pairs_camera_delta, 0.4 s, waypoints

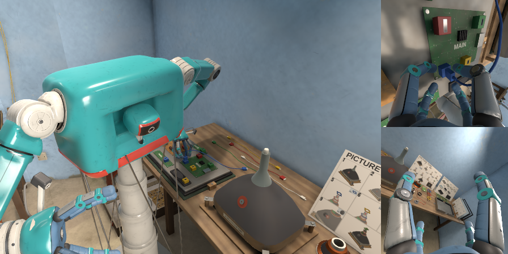R -133 164 431, 96 -6 27, 27 44 -85, 126, tips 0 -73 123, 72 0 123, 0 72 123, -72 0 123. L -33 142 1299, 22 97 -8, 92 -24 -32, 42, tips 0 29 123, 27 0 123, 0 -27 123, -29 0 123. Base. Camera 801, 0 -88 -47

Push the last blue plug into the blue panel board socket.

R: position x=-1 y=+1 z=+0 | L: position x=-21 y=-73 z=-26 rotation rx=-7.5 ry=-8.2 rz=+0.4 grip=+1 thumb thumb_x=+0 thumb_y=+0 thumb_z=+0 index index_x=+1 index_y=+0 index_z=+0 middle middle_x=+0 middle_y=-1 middle_z=+0 ring ring_x=+0 ring_y=+0 ring_z=+0 | base forward=+0 left=+0 turn_left=+0.1
